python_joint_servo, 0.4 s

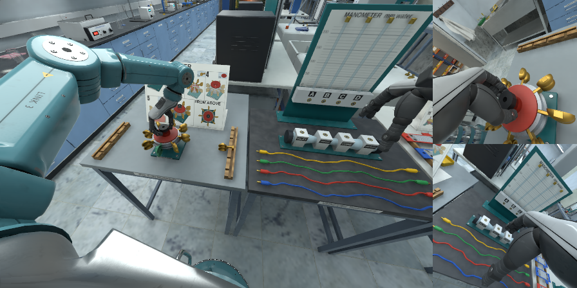R joints 105 53 -72 117 72 -92 60, 496 -222 1148, 0 0 -100, 100 0 0, 96, tips 15 -12 123, 21 106 124, 4 106 125. L joints 110 34 -126 66 108 -106 172, 494 377 964, -1 0 -100, 85 -53 0, 32, tips 15 -23 124, 21 -71 125, 4 -68 124. Torso joints 310. Base. Camera 142 27 1364, 64 23 -74, 34 -94 0
right.servo_j([1.833, 0.929, -1.265, 2.036, 1.256, -1.605, 1.055])
right.gripper.move(0.096)
right.move_thumb(0.015, -0.012, 0.123)
right.move_index(0.021, 0.106, 0.124)
right.move_middle(0.004, 0.106, 0.125)
left.servo_j([1.913, 0.598, -2.200, 1.149, 1.881, -1.847, 3.010])
left.gripper.move(0.032)
left.move_thumb(0.015, -0.023, 0.124)
left.move_index(0.021, -0.071, 0.125)
left.move_middle(0.004, -0.068, 0.124)
torso.move(0.310)
base.move(0.000, 0.000, 0.000)

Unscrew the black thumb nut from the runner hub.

right.servo_j([1.832, 0.930, -1.265, 2.035, 1.257, -1.604, 1.054])
left.servo_j([1.959, 0.562, -2.314, 1.121, 1.980, -1.802, 3.005])
left.gripper.move(0.037)
left.move_thumb(0.016, -0.020, 0.124)
left.move_index(0.020, -0.074, 0.126)
left.move_middle(0.004, -0.071, 0.124)
